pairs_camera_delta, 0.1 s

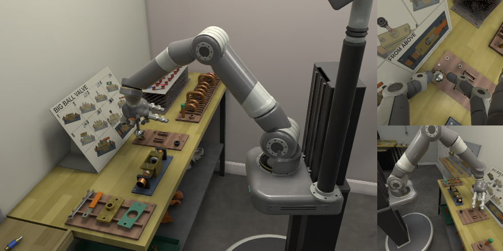R -231 -12 1651, -4 48 87, 95 -24 18, 28, tips 0 -27 175, 30 125 157, 0 24 178, -30 125 157. Base. Camera 932, -4 -85 -52

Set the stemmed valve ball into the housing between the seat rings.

position x=+0 y=+0 z=+0 grip=-8 thumb thumb_x=+0 thumb_y=+4 thumb_z=+0 index index_x=+0 index_y=-1 index_z=+1 middle middle_x=+0 middle_y=-5 middle_z=+0 ring ring_x=+0 ring_y=-1 ring_z=+0 | base forward=+0 left=+0 turn_left=+0.0
